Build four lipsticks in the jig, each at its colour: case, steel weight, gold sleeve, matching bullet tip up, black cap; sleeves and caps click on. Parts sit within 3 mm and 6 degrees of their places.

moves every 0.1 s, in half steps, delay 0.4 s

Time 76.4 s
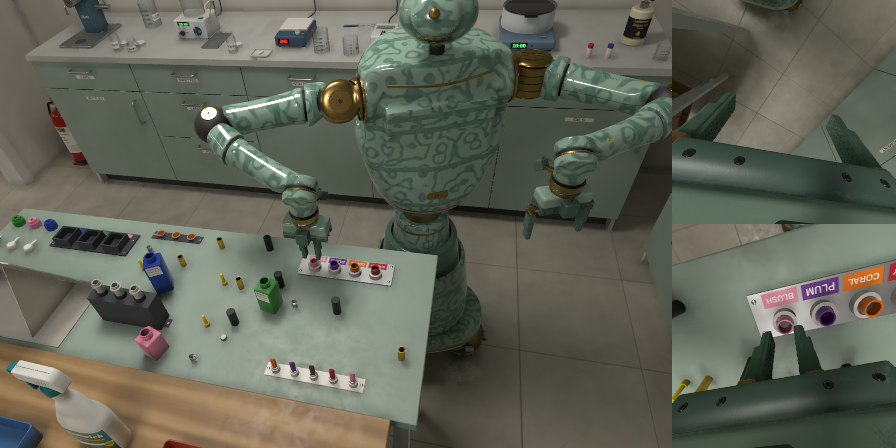C544 R463724455500600500597500476025e410650501 L606708446500600500599500512110e669651481

R420476427
R417486427
R416492425
R416502425
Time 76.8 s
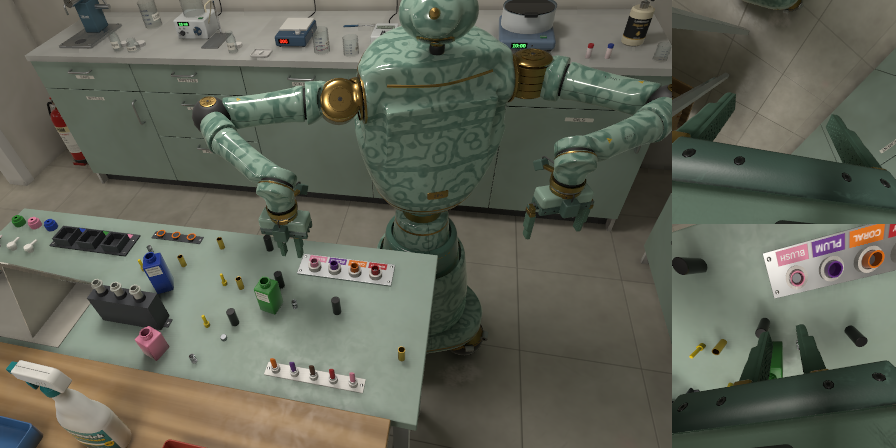C544 R453711446500600500597500476030e410645503 L606708446500600500599500511110e669651481

R418510424e514542449
R419522426e520542443
R421532429e526548441
R429556439e530552440
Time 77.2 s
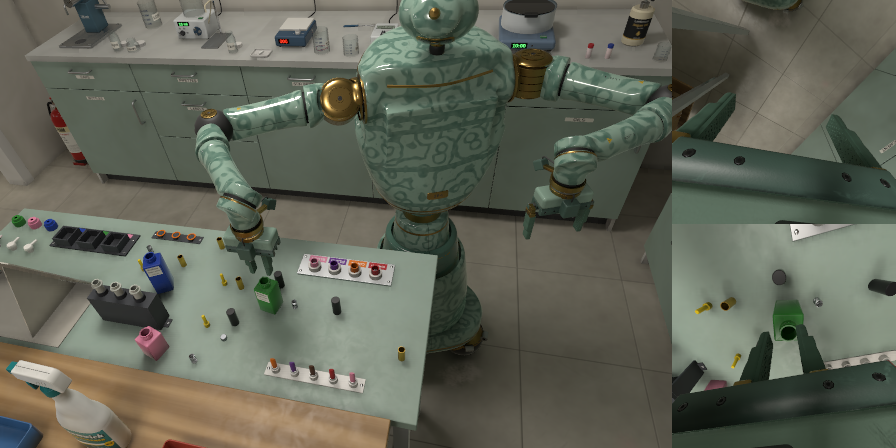C544 R434708428501600500597499476030e411651498 L606708446500600500599500511110e669651481

R440572447
R458582461
R475582476
R487566490
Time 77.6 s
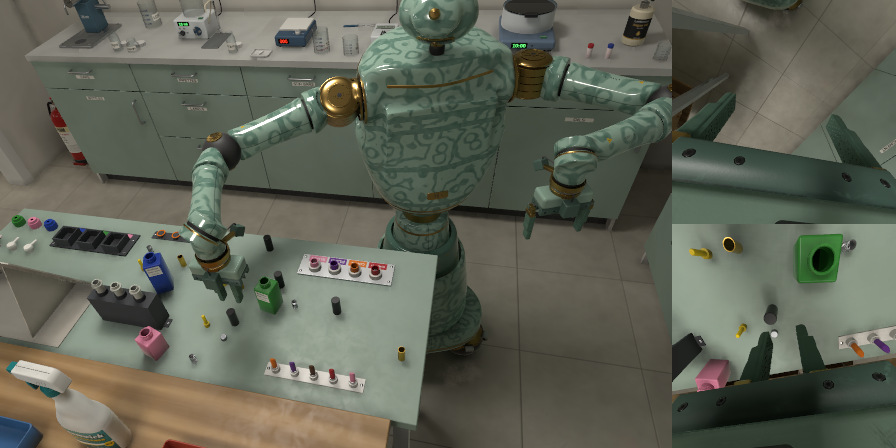C544 R418713413502600500597498476030e415661487 L606708446500600500599500511110e669651481

R493544498
R497522500500500503500
R500508500
hold
